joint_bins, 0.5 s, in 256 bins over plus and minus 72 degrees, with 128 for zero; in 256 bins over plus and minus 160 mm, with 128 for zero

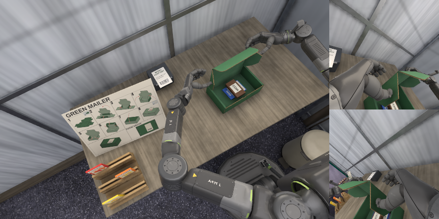R joints 48 27 -20 57 107 -69 4, 602 -164 184, -23 94 -26, 97 25 2, 52, tips 15 13 124, 21 80 126, 4 80 125, -12 81 122, -27 83 109. L joints 82 47 -105 78 18 27 142, 582 113 183, -10 -96 -26, -99 11 -2, 52, tips 15 -13 125, 21 -80 126, 4 -80 125, -13 -81 121, -27 -83 109. Torso joints 343. Base. Camera 178 430 1008, 39 -8 -92, -44 -89 -11

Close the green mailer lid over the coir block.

134 121 121 122 131 120 121 138 128 128 129 128 128 128 128 128 128 128 128 128 128 128 128 130 115 124 118 124 140 130 138 128 128 128 128 128 128 128 128 128 128 128 128 128 128 128 128 128 128 128
